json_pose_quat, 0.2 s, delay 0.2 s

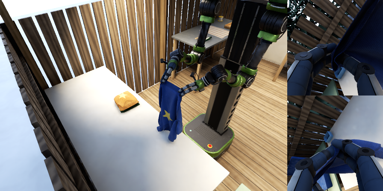R 673 -60 464, 81 23 -53, -31 -60 -73, 0, tips 0 -3 145, 12 3 146, -12 6 148. L 673 90 463, 96 -25 -14, -24 -45 -86, 0, tips 0 3 146, 12 -5 147, -12 -6 147. Base. Camera 1286 589 1134, -43 -62 -66, -79 61 -5
{"right": {"position": [0.673, -0.060, 0.464], "rotation": [0.296, -0.810, 0.333, -0.382], "gripper": 0.000, "thumb": [0.000, -0.003, 0.145], "index": [0.012, 0.003, 0.146], "middle": [-0.012, 0.006, 0.148]}, "left": {"position": [0.673, 0.090, 0.463], "rotation": [0.253, -0.600, 0.458, -0.605], "gripper": 0.000, "thumb": [0.000, 0.003, 0.146], "index": [0.012, -0.005, 0.147], "middle": [-0.012, -0.006, 0.147]}, "base": [0.000, 0.000, 0.000]}

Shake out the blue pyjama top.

{"right": {"position": [0.690, -0.060, 0.408], "rotation": [0.286, -0.816, 0.338, -0.370], "thumb": [0.000, 0.021, 0.130], "index": [0.012, -0.015, 0.137], "middle": [-0.012, -0.016, 0.136]}, "left": {"position": [0.690, 0.091, 0.407], "rotation": [0.249, -0.607, 0.463, -0.596], "thumb": [0.000, -0.022, 0.129], "index": [0.012, 0.015, 0.136], "middle": [-0.012, 0.015, 0.136]}}
